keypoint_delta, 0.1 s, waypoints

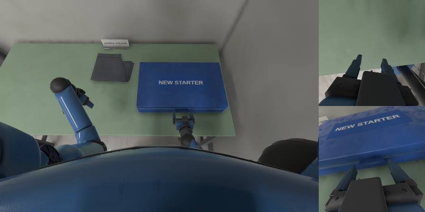R 142 835 321, 0 52 86, 100 0 -1, 94. L -423 751 351, 0 100 9, 94 3 -35, 59. Base. Head 0 66. Camera 912, 0 91 41, 100 0 0

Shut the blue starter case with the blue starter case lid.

R500496494501498500501498500 L500500500507499496495499503 B500500500 E501499
